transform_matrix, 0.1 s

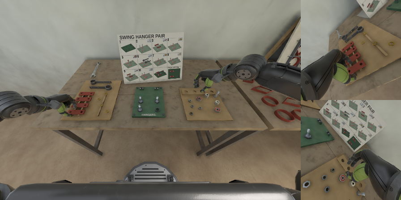R 496 -265 94, 7 1 -100, 91 41 7, 22, tips 15 28 124, 24 65 125, 6 66 126, -10 40 66, -22 39 59. L 388 400 38, 3 1 -100, -100 0 -3, 21, tips 15 -21 124, 15 -72 126, 6 -43 75, -10 -40 66, -22 -39 60. Base. Head 0 50. Camera 98 0 465, 64 0 -77, 0 -100 0
right matrix: -0.411 0.908 0.074 0.496 0.911 0.411 0.015 -0.265 -0.017 0.074 -0.997 0.094; gripper: 0.022; thumb: 0.015 0.028 0.124; index: 0.024 0.065 0.125; middle: 0.006 0.066 0.126; ring: -0.010 0.040 0.066; little: -0.022 0.039 0.059
left matrix: 0.004 -0.999 0.032 0.388 -1.000 -0.004 0.008 0.400 -0.008 -0.032 -0.999 0.038; gripper: 0.021; thumb: 0.015 -0.021 0.124; index: 0.015 -0.072 0.126; middle: 0.006 -0.043 0.075; ring: -0.010 -0.040 0.066; little: -0.022 -0.039 0.060
base: 0.000 0.000 0.000
head: -0.001 0.871

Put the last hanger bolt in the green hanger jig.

right matrix: -0.356 0.932 0.070 0.501 0.935 0.356 0.011 -0.318 -0.014 0.069 -0.997 0.090
left matrix: 0.004 -1.000 0.031 0.388 -1.000 -0.004 0.007 0.400 -0.007 -0.031 -0.999 0.037; little: -0.021 -0.039 0.060
